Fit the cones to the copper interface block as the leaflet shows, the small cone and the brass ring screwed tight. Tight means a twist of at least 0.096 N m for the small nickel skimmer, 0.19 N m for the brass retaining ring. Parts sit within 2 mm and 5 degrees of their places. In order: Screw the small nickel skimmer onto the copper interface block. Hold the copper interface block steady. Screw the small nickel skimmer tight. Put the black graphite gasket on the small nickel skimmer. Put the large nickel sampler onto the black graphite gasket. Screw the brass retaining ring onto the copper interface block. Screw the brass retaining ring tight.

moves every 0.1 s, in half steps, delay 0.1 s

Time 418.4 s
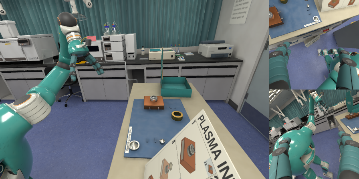C526 R427547257484508598591539512126t500425646i512574647m488574647e379582173 L447542382529591469451486414126t500575645i512426647m488426647e394546432

hold
R499494502e507508507 L500494500e493492500
R497478501e519518519 L497480501e481474500
R497462501499500497500e525510528 L496464502498500499500e477454499
R497450501e526496533 L496450502e478444501
R498442503e526482533 L497444501499500497500e484438499
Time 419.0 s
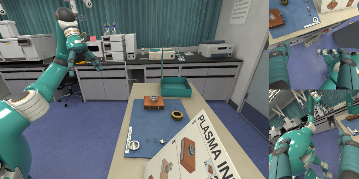C526 R426540257484509598592538511126t500425646i512574647m488574647e382584176 L446536382529590469451486414126t500575645i512426647m488426647e392540432

R499448502e519476531 L498448499e487442501
R499456502498500499500e509472527 L500456500e483446504
R500460500e505472527 L500460500e481444504
R500466500e502476530 L501466498e481444504
R504480498501500503500e497484531 L504478498501500503500e478444505
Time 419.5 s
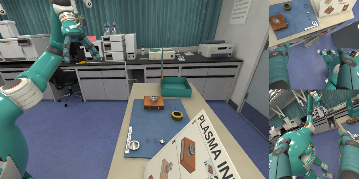C526 R426527258484510598592537511126t500425646i512574647m488574647e386577184 L446523382530590469451487414126t500575645i512426647m488426647e387524433

R507498497502500504500e500500526 L507496497e483462501
R506506499e503508514
L503502499500500500500
hold
hold
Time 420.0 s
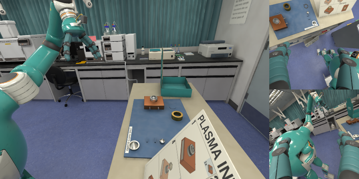C526 R427526257484508598591539512126t500425646i512574647m488574647e386577189 L447522382529591469451486414126t500575645i512426647m488426647e384517433

hold
R500498500
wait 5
B500504496
B499511490
B498518483
